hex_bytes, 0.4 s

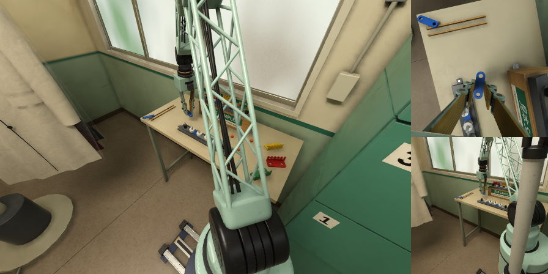R -112 570 880, -1 100 2, 85 0 53, 27. Base. Camera 665, 0 68 74, 100 0 0

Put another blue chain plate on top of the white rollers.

3526EF8167F580F521E9C800800800
